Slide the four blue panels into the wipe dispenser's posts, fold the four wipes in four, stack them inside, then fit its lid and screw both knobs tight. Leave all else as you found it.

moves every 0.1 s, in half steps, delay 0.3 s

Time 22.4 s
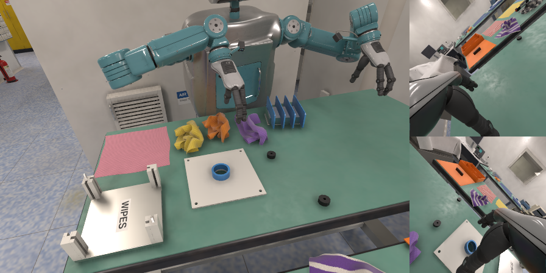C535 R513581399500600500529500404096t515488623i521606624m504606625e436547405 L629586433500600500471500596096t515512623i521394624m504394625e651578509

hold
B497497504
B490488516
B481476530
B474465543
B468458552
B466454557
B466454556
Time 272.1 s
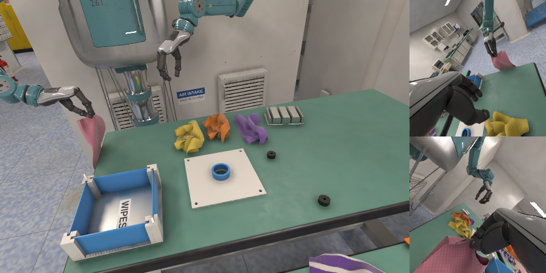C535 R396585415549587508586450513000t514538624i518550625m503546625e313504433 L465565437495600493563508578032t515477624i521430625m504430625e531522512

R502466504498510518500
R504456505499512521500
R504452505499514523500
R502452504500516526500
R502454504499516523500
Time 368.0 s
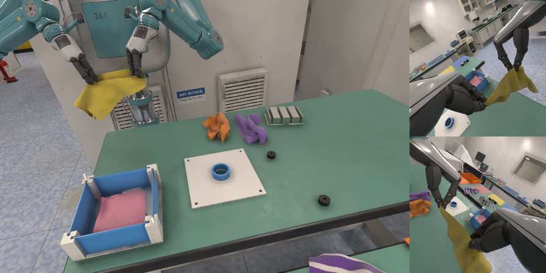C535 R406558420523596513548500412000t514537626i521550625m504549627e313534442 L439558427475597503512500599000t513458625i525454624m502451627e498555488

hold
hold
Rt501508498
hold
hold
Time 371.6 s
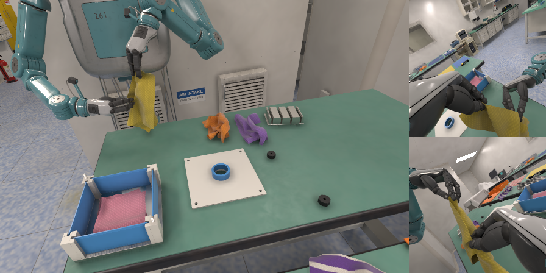C535 R424585434575517565565500424000t514538626i521549625m505549627e323558468 L439558427475597503512500599000t513458625i525454624m502451627e498555488

hold
hold
hold
hold
hold
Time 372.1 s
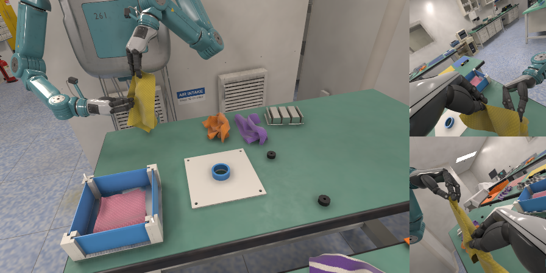C535 R424585434575517565565500424000t514538626i521549625m505549627e323558468 L439558427475597503512500599000t513458624i525454624m502451627e498555488

hold
hold
hold
hold
hold
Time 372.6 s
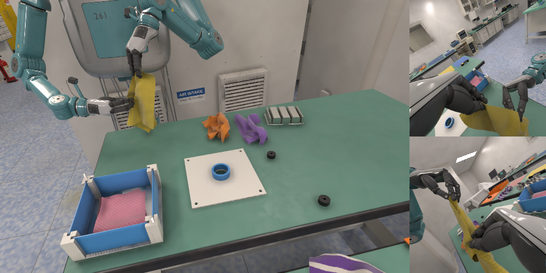C535 R424585434575517565565500424000t514538626i521549625m505549627e322558468 L439558427475597503512500599000t513458624i525454624m502451627e498555488

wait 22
R499500502t502514496i499494498m500495497
R498500503t502506497i500500499m499501498
R498502503t501497499i500510501m499509499
R496500502t501493499i500513500m500511498
R495500504t501492499i500514500m500512499
R497500505t500495500i500508499m500506500
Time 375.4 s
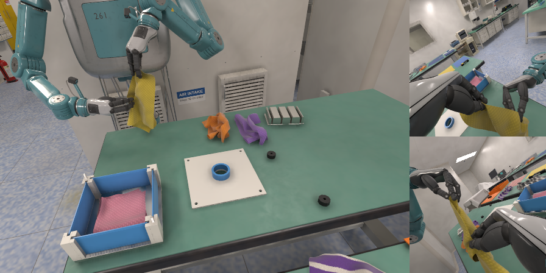C535 R424585435575517565565500424000t514538625i521550625m504550627e322558468 L439558427475597503512500599000t513458624i525454624m502451627e498555488

R497500505i500502500
hold
hold
hold
hold
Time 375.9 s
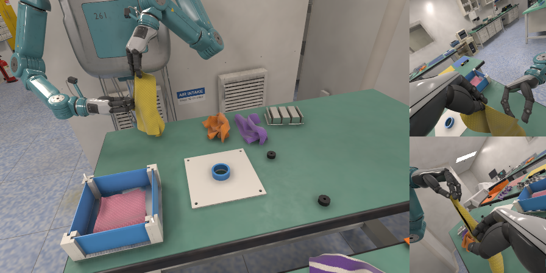C535 R423585436575517564565500424016t515531624i521563625m504563625e321558469 L439558427475597503512500599000t513458624i525454624m502451627e498555488

hold
hold
hold
hold
hold
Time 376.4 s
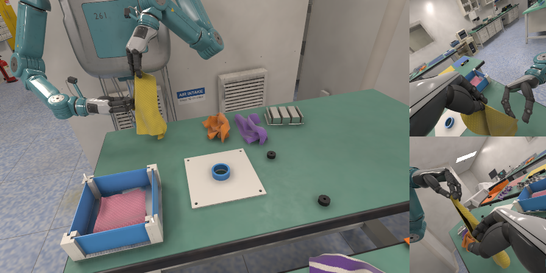C535 R423585436575517565565500424016t515531624i521562626m504562625e321558469 L439558427475597503512500599000t513458624i525454624m502451627e498555488

hold
hold
hold
hold
hold
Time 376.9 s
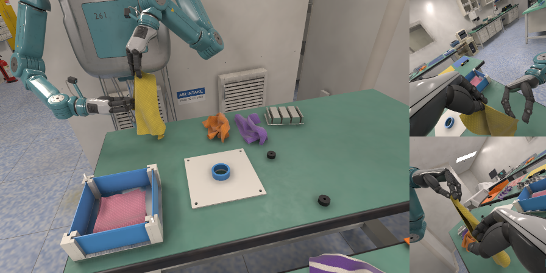C535 R423585436575517565565500424016t515531624i521562626m504562625e321558469 L439558427475597503512500599000t513458624i525454624m502451627e498555488

hold
hold
hold
hold
hold
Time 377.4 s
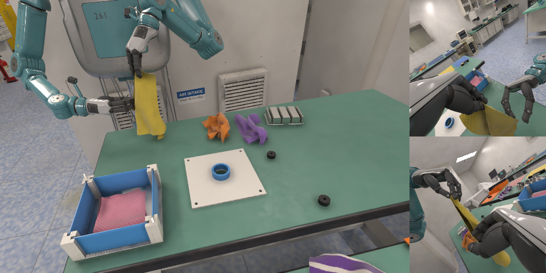C535 R423585436575517565565500424016t515531624i521562626m504562625e321558469 L439558427475597503512500599000t513458624i525454624m502451627e498555488

hold
R500500504500512500500t500497500i500503500m500503500
R499500509500522500500t500492500i500508500m500508500
R500500514500526500500t500493500i500507500
R501498513500526500500
R503500514500526500500
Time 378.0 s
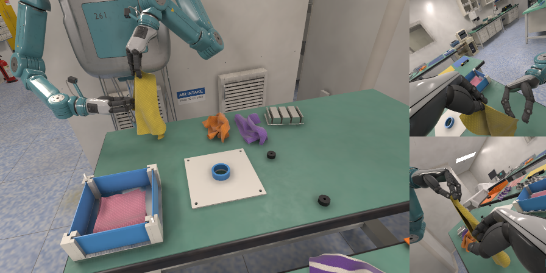C535 R423585436576517562563500422017t515531624i521563626m504563625e320558470 L439558427475597503512500599000t513458624i525454624m502451627e498555488

R504500512500528500500
R505500510500528500500
R506500509500526500500
R507500507500526500500
R510500507500526500500
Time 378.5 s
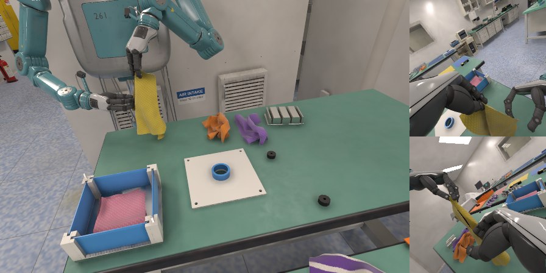C535 R424585438589517542543500410031t515524624i521570626m504570625e317559483 L439558427475597503512500599000t513458624i525454624m502451627e498555488

R510500507500526500500
R509500508500528500500
R509500508500528500500
R510500507500526500500
R511498505500526500500
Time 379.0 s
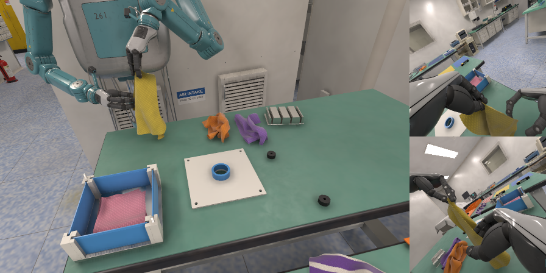C535 R426585439597518519520500402031t515524624i521570626m504570625e319561494 L439558427475597503512500599000t513458624i525454624m502451627e498555488

R509500504500526500500
R505500503500516500500
hold
hold
hold
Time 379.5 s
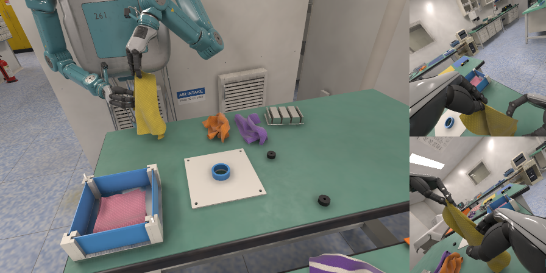C535 R429585440598518495495500400031t515524624i521570626m504570625e330563512 L439558427475597503512500599000t513458624i525454624m502451627e498555488

hold
hold
hold
hold
hold
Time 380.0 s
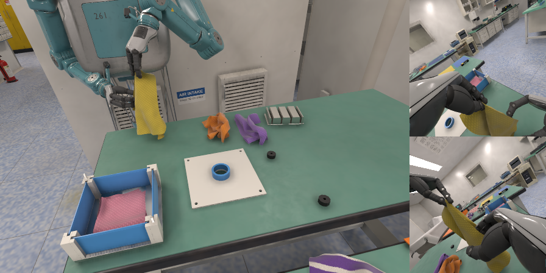C535 R429585440598518493493500400031t515524624i521570626m504570625e332563515 L439558427475597503512500599000t513458624i525454624m502451627e498555488

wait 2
R499500497t500506500i500494500m500495500
R500502496
Ri500494500m500495500
R499500497t500504500i500494500m500495500
R499498497t500504500i500494500m500495500
R500500496t500504500i500494500m500495500
